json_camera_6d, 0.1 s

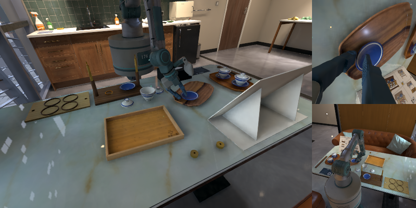R 155 -56 796, 55 63 54, 81 -55 -20, 21. Base. Camera 1187, -3 -83 -56
{"arm": {"position": [0.155, -0.056, 0.796], "rotation": [-0.173, -0.551, 0.816, 0.815, -0.546, -0.196], "gripper": 0.021}, "base": [0.000, 0.000, 0.000]}

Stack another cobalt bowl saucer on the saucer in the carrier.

{"arm": {"position": [0.157, -0.049, 0.801], "rotation": [-0.172, -0.550, 0.818, 0.815, -0.546, -0.196], "gripper": 0.021}, "base": [0.000, 0.000, 0.000]}
